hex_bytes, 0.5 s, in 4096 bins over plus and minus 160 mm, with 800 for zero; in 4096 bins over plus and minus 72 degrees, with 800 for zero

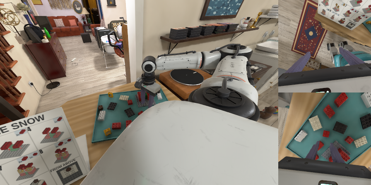R 45 454 427, 0 100 1, -70 0 71, 46. L -301 150 -210, 0 100 0, 50 0 87, 128. Base. Head -60 40. Camera 533, 0 65 76, 100 0 0

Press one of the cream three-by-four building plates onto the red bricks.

BF557F8E78007FA4FAA35800800800800800800000800800800800800
